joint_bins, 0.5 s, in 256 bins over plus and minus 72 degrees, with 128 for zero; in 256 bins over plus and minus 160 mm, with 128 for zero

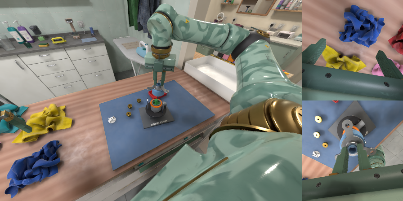R joints 115 68 -91 120 -120 124 62, 396 -315 248, 0 0 -100, -80 -60 0, 20. L joints 108 41 -95 91 135 -112 87, 525 222 206, 0 0 -100, 0 100 0, 110. Torso joints 328. Base. Head -40 46. Camera 132 -51 515, 54 -44 -72, -64 -77 0

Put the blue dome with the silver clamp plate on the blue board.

137 149 120 117 114 140 88 0 128 128 128 128 128 128 128 255 128 128 128 128 128 128
